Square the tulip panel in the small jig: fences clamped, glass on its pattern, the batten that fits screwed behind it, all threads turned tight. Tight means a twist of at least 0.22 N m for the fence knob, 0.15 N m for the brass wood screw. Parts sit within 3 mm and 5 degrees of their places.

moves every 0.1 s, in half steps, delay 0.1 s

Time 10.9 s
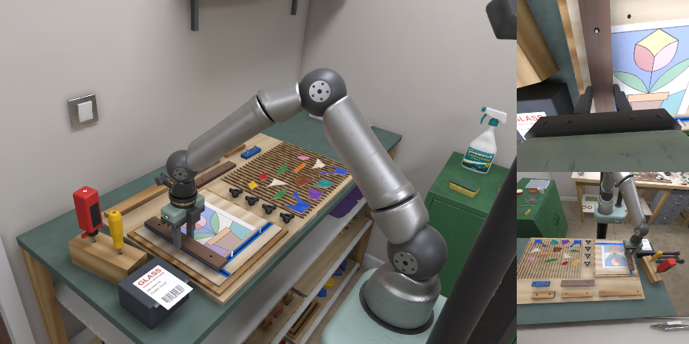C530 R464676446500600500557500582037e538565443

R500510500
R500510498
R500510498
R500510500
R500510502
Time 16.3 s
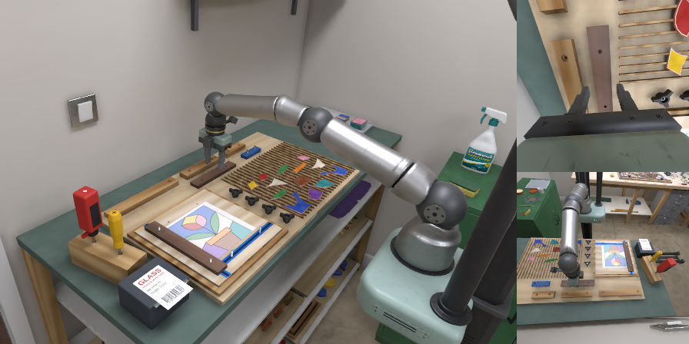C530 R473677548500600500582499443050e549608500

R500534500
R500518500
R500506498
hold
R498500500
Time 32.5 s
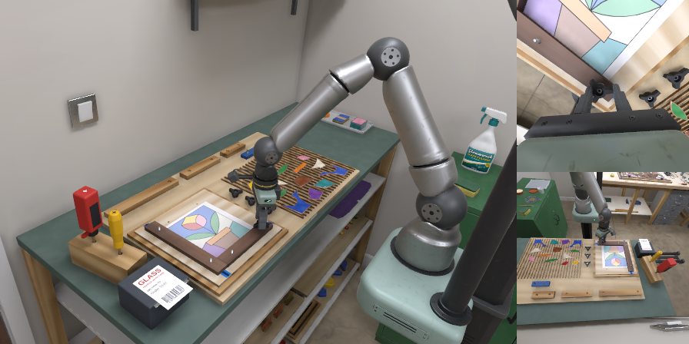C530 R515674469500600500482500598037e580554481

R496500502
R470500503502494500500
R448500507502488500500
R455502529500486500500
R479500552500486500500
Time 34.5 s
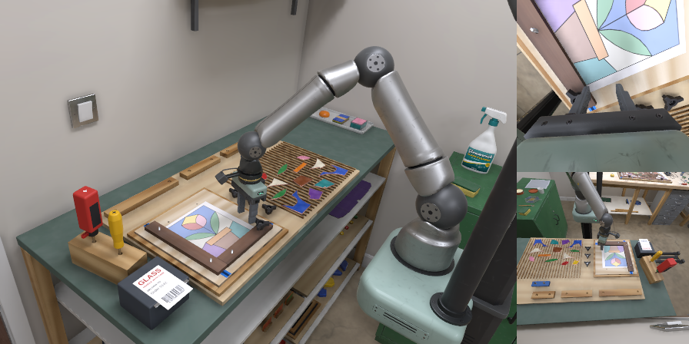C530 R505675477500600500441500581048e576561490

R556500492500486500500
R541502464500486500500
R519502444500486500500
R486500441500486500500
R459500450500486500500
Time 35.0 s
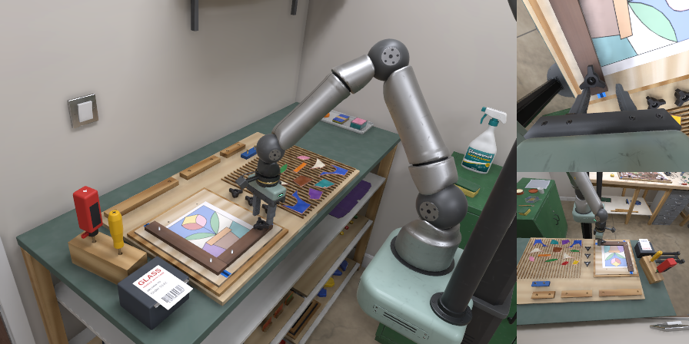C530 R517675473500600500431500573047e582556488

R441500474500486500500
R440500502500488500500
R457500530500488500500e481530530
R477502551500486500500e500522536
R506502558500486500500
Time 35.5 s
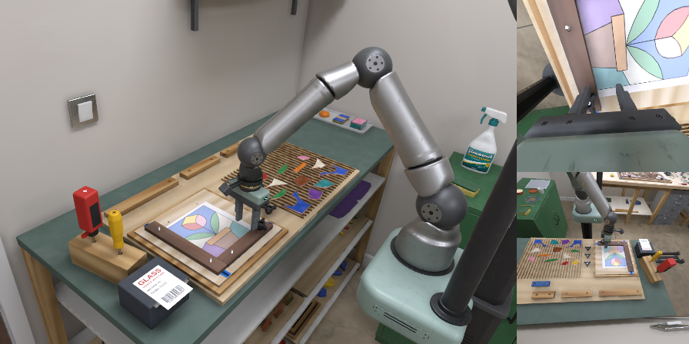C530 R504675469500600500422500563048e574562489

R533500549500486500500
R551498525500486502500
R556500494500486502500
R540500462500486500500
R519502444500486498500
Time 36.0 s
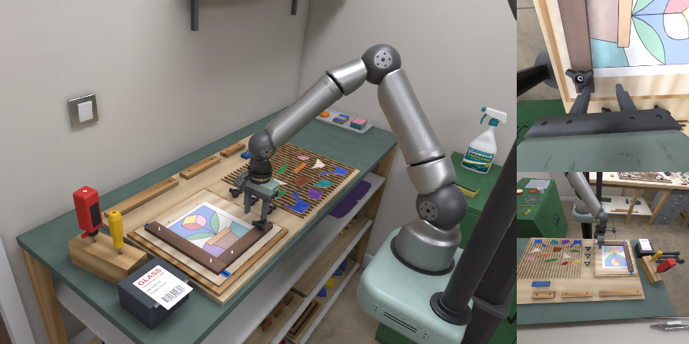C530 R512675478499600500415499552047e582560494

R490502437500486498500
R466500441500488500500
R446500467500488500500
R442500500500486500500
R457502530498486500500
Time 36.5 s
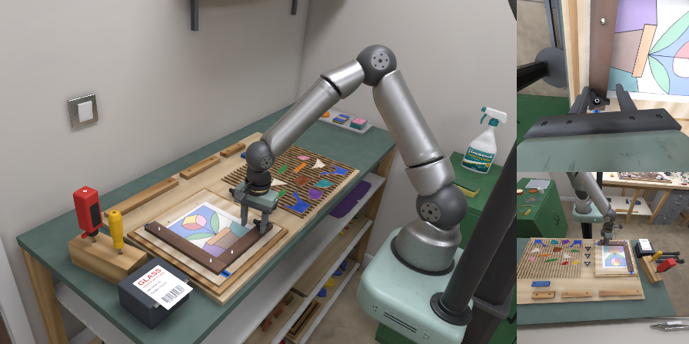C530 R508675464500600501409500540048e575561489

R479502550500486500500e503522534
R506500560500488500500
R527500554500488502500
R547500527500486502500
R556500494500486500500
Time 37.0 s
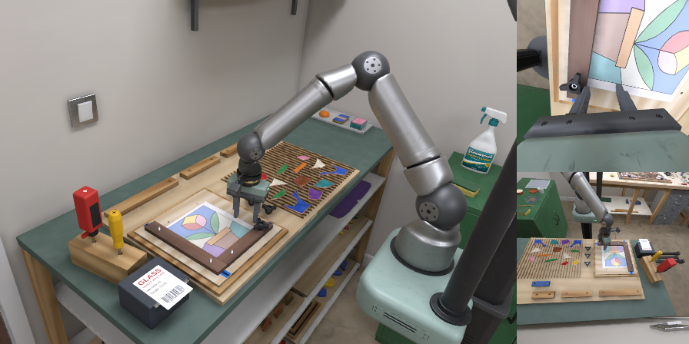C530 R505675476500600500404500528048e577565497

R541500464500486498500
R517500446500486500500
R502500460
hold
hold
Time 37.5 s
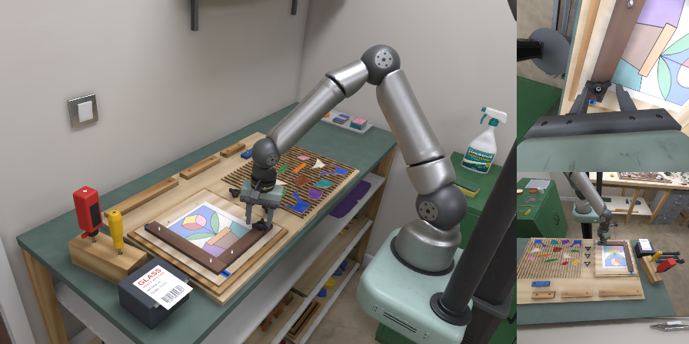C530 R513675469500600500401500517048e580561494

hold
hold
R500500498500464500497
R501502494500434500500
R502502496500454500500
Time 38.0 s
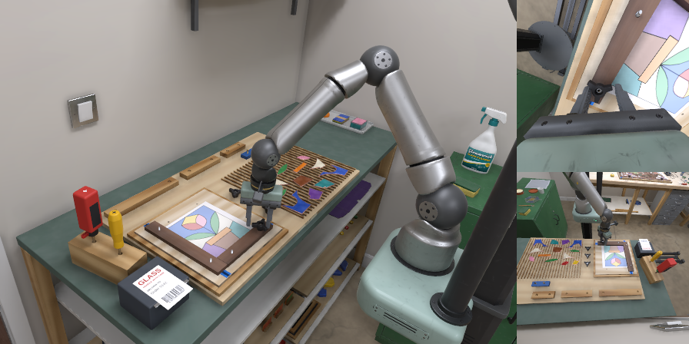C530 R513675468500600500400500498045e580562495

R500500498500486500460
R500500500500498500460
R500500500500500500490e499504506
R500500500500500500490
R500500502500506500490
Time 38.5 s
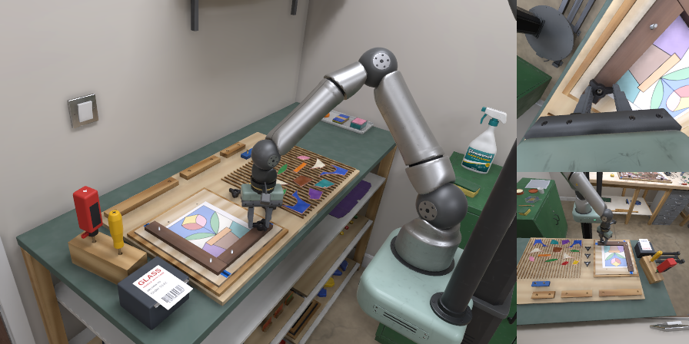C530 R513676468500600500401500485037e580563497

R500500502500534500500
R500500504500562500500
R500500504500574500500
R500500504500576500500
R502500504500576500500
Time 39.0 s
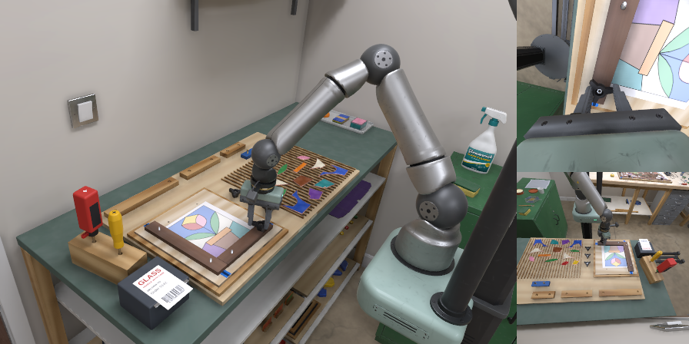C530 R514676468500600500405500532037e580560493

R502500504500576500500
R502500504500576500500e500488476
R504500504500576500500
R504500502500576500500
R504500502500576500500
